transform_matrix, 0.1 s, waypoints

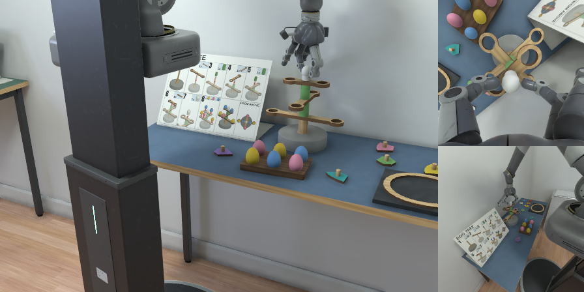R 635 -115 254, 1 0 -100, 55 83 1, 39, tips 0 -33 158, 30 124 157, 0 30 160, -30 123 159. Base. Camera -738 -926 668, 69 61 -39, 66 -75 -1
matrix: -0.833 0.553 0.009 0.635 0.553 0.833 0.004 -0.115 -0.006 0.008 -1.000 0.254; gripper: 0.039; thumb: 0.000 -0.033 0.158; index: 0.030 0.124 0.157; middle: 0.000 0.030 0.160; ring: -0.030 0.123 0.159
base: 0.000 0.000 0.000

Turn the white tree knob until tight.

matrix: -0.998 -0.070 0.006 0.634 -0.070 0.998 0.008 -0.115 -0.006 0.008 -1.000 0.253; thumb: 0.000 -0.032 0.158; index: 0.030 0.125 0.157; ring: -0.030 0.125 0.157
